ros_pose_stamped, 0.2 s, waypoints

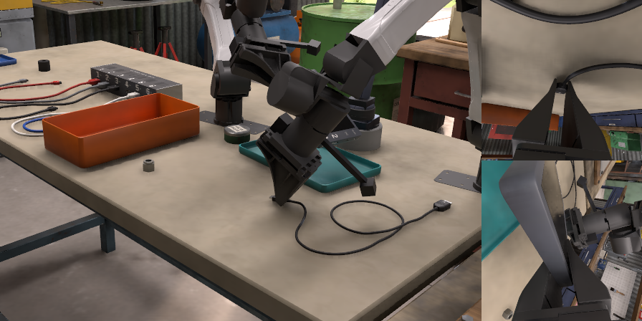R 199 -60 150, 53 66 -53, 13 55 82, 14. L 354 35 14, 9 -56 -82, 99 13 1, 14. Camera 1157 506 457, -76 -53 -38, -58 81 2
right_pose: {position: {x: 0.1985, y: -0.0598, z: 0.1498}, orientation: {x: 0.186, y: 0.855, z: 0.434, w: 0.214}}
right_gripper: {position: 0.0137}
left_pose: {position: {x: 0.3541, y: 0.0348, z: 0.0137}, orientation: {x: 0.630, y: 0.717, z: -0.192, w: 0.230}}
left_gripper: {position: 0.0140}

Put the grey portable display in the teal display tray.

right_pose: {position: {x: 0.1978, y: -0.0591, z: 0.1489}, orientation: {x: 0.183, y: 0.854, z: 0.438, w: 0.213}}
right_gripper: {position: 0.0038}
left_pose: {position: {x: 0.3569, y: 0.0343, z: 0.0136}, orientation: {x: 0.630, y: 0.717, z: -0.191, w: 0.230}}
left_gripper: {position: 0.0316}
